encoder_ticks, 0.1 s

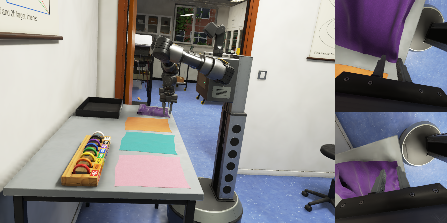R joints 113 9 -122 135 -54 -2 122, 351 -121 32, -1 0 -100, -100 5 1, 29. L joints 109 7 -116 131 -61 0 117, 359 91 32, 0 0 -100, -100 4 0, 28. Torso joints 688. Base. Camera 546 1766 464, -11 -96 -25, -99 9 9
3331,2154,656,3590,1429,2023,3432,29,3285,2132,731,3542,1358,2044,3379,28,688,0,0,2048

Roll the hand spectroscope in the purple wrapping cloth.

3310,2148,648,3583,1427,2000,3430,29,3266,2129,721,3537,1357,2022,3375,28,688,0,0,2048
